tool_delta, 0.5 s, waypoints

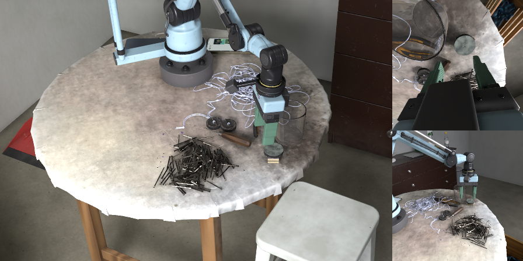R 104 1016 1221, -9 100 1, 19 3 -98, 62. Camera 1091, -4 64 77, 100 6 0

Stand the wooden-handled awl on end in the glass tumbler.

R467464506511480563500
